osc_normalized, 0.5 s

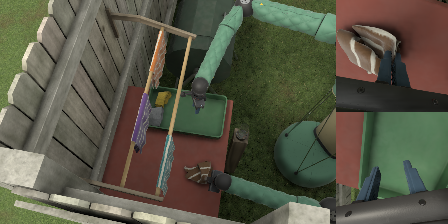R 845 -388 180, 17 9 -98, -17 -98 -12, 41. L 947 -9 56, 18 -33 -93, 60 78 -17, 4. Base. Camera 1178 288 1820, -10 -40 -91, -91 41 -8

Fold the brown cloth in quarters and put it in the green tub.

[0.000, 0.000, 0.000, 0.000, 0.000, 0.000, 0.26, -0.022, 0.166, -0.125, -0.170, 0.144, -0.042, 1.00, 0.000, 0.000, 0.000]
